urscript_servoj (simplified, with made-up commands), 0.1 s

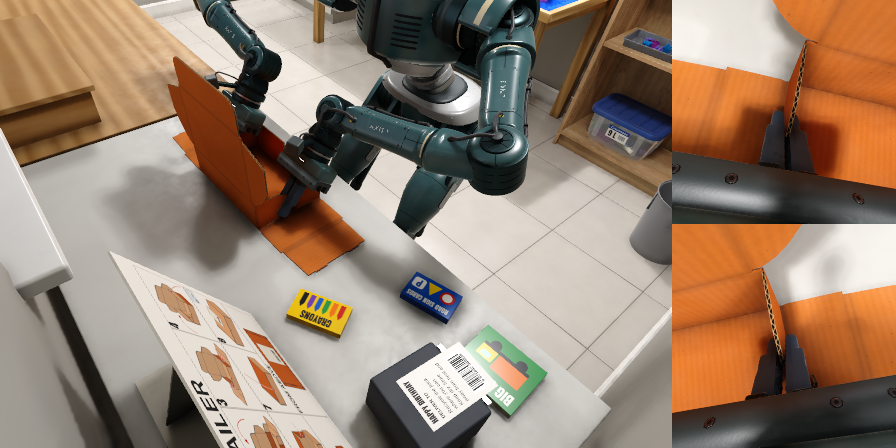R joints 78 38 -98 119 38 -79 90, 480 -115 27, 59 -1 -81, -2 -100 0, 6. L joints 76 38 -96 119 34 -78 88, 485 109 25, 62 -2 -78, -3 -100 0, 2. Torso joints 265. Base. Camera 861 638 653, -49 -49 -72, -74 67 5
right: servoj([1.3638, 0.6631, -1.7029, 2.0734, 0.6655, -1.3871, 1.5702])
right: rq_move(242)
left: servoj([1.3177, 0.6640, -1.6806, 2.0723, 0.5859, -1.3688, 1.5309])
left: rq_move(250)
set_torso([0.265])
set_base([0.000, 0.000, 0.0000])

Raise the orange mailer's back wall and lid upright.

right: servoj([1.3638, 0.6620, -1.7025, 2.0714, 0.6661, -1.3863, 1.5694])
right: rq_move(185)
left: servoj([1.3162, 0.6624, -1.6814, 2.0697, 0.5861, -1.3666, 1.5311])
left: rq_move(254)
set_base([0.000, 0.000, -0.0003])
